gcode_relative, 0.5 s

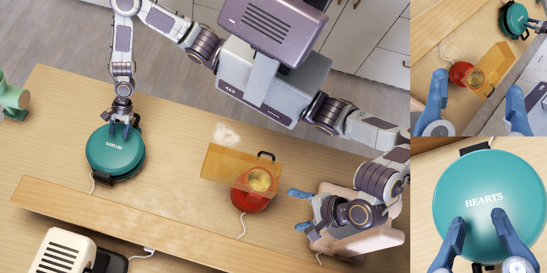R 349 -361 150, 58 15 -80, 26 -97 1, 32. L 366 246 471, 11 -58 -81, -61 -68 40, 72. Base. Camera 677 114 1322, -38 -17 -91, -53 85 6

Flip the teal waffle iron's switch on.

T1 G91 G1 X-104.3 Y-16.9 Z-15.5 A2.6 B-8.4 C-0.8 S0.8
